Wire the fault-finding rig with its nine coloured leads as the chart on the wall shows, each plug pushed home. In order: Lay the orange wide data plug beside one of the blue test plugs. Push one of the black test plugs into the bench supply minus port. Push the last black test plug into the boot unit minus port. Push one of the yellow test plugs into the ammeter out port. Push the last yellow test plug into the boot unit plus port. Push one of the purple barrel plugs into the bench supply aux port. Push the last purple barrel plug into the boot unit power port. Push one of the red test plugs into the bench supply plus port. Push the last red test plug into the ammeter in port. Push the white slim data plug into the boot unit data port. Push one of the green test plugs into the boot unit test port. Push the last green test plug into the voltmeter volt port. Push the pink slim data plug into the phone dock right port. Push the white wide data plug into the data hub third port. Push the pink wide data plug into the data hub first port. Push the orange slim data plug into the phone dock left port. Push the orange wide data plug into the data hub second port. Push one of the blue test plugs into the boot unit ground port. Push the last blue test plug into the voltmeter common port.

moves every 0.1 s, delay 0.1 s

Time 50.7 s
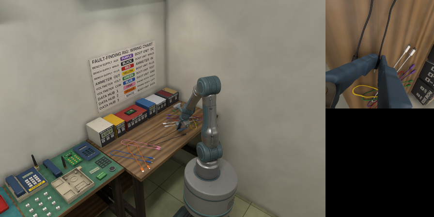C531 R527769616478591536451458576007e562639535

R486470491496496498500
R480460486496492497500
R473457482495488497500
R467457479495484497500
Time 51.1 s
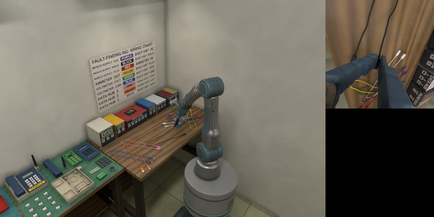C531 R521757612478593530444463574007e564637527

R464458477496482497500
R462461474499480499500
R461463471502478502500
R460465468504476503500
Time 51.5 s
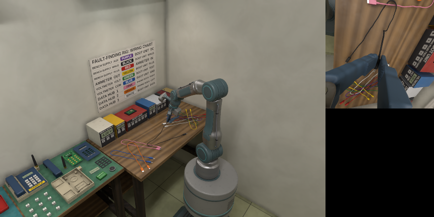C531 R506740602476595521424468557007e567637519

R460467465504474503500
R461471463504472503500
R462473460504470503500
R465474456504468503500
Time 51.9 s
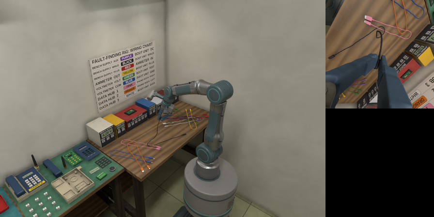C531 R487726585465592516409463517007e573637512

R469473453504467504500
R477473450505466504500
R486472447505466504500
R499471447506467504500
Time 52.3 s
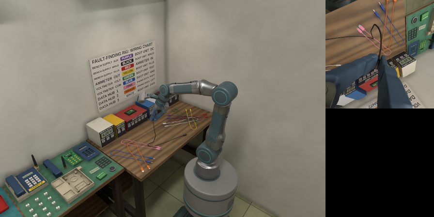C531 R478716568458590507411461475007e578638509

R511470450506470504500
R524468457506474505500
R533466467507478505500
R539463479507482505500
